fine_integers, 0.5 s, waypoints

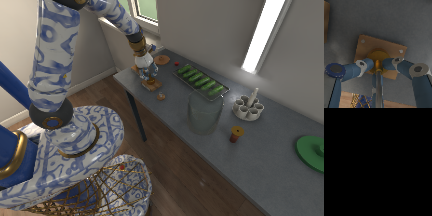R 439 258 67, 14 9 -99, 8 -99 -8, 17, tips 0 -17 146, 15 8 145, -14 7 146. Base. Camera 293 -421 572, 18 64 -75, 93 -37 -9
43944,25808,6727,-30467,-1094,-2273,1738,0,-1682,14562,1514,786,14512,-1436,749,14570,0,0,0

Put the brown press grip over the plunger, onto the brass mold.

44444,24675,19521,-30472,-1095,-2290,2717,0,-2135,14663,1876,1063,14701,-1881,1092,14675,-11,-1,1
